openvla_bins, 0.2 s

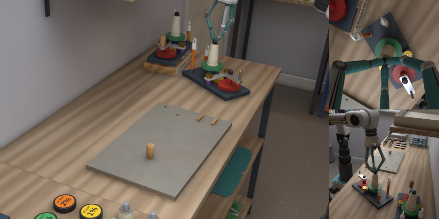R 193 -271 1713, -19 84 52, 88 38 -30, 6, tips 0 -8 199, 9 5 199, -8 6 199. Base. Camera 746, 6 -88 -47

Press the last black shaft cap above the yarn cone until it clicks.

129 117 121 128 128 128 12 128 126 128 130 129 128 126 129 128 128 128 128
